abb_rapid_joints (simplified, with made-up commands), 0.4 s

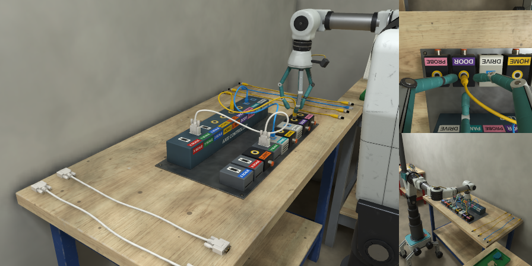R joints 101 94 -101 94 -91 88 120, 391 -561 93, 0 0 -100, 50 87 0, 34, tips 0 -23 200, 20 11 200, -20 12 200. Torso joints 368. Base. Camera -22 609 532, 53 -74 -41, -82 -58 0
MoveAbsJ [101.0,94.1,-101.2,94.2,-91.4,87.9,120.2], v10, fine, tool0;
g_MoveTo 33.6;
Set_thumb [0.0,-23.3,199.7];
Set_index [20.1,11.3,199.8];
Set_middle [-20.1,11.7,199.7];
Set_torso [368.0];
Set_base [0.0,0.0,0.0];

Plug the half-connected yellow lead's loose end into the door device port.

MoveAbsJ [100.9,94.1,-101.2,94.1,-91.4,88.0,119.9], v10, fine, tool0;
g_MoveTo 19.2;
Set_thumb [0.0,-14.3,199.7];
Set_index [12.1,7.3,199.8];
Set_middle [-12.1,6.7,199.8];
Set_base [-0.1,0.1,0.0];
